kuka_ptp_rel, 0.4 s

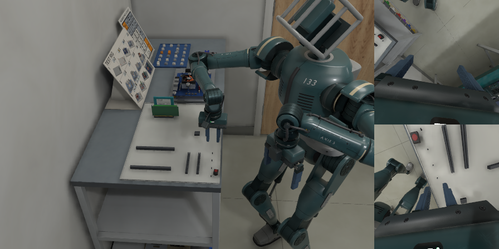R joints 77 44 -82 118 -98 94 23, 389 -150 944, 0 0 -100, 77 -64 0, 31. L joints 106 58 -84 108 105 -106 53, 413 262 1115, 0 0 -100, 0 100 0, 110. Torso joints 410. Base. Camera 1015 811 1916, -37 -70 -62, -87 50 -4

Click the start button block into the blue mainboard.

R: PTP_REL {A1 0.79, A2 -16.83, A3 -0.83, A4 -16.22, A5 -1.42, A6 0.28, A7 1.54}
L: PTP_REL {A1 0.02, A2 -0.05, A3 0.00, A4 -0.01, A5 0.01, A6 -0.01, A7 0.04}
